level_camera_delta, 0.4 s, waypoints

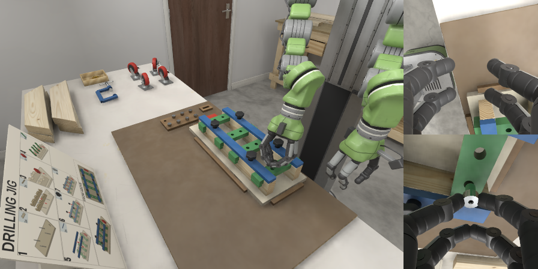R 209 493 498, -23 94 -26, 76 0 -65, 10, tips 18 -12 145, 18 14 146, -18 4 142, -18 -6 142. L 380 470 416, 0 100 0, -94 0 -34, 33, tips 19 24 147, 18 -25 147, -18 -24 147, -18 24 147. Base. Camera 1481, -1 61 79, 100 1 0

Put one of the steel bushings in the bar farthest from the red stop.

R497503501500500500490t500527484i500459472m500471479r500530479 L500500500500500500500t500500500i500500500m500500499r500501500 B500500500
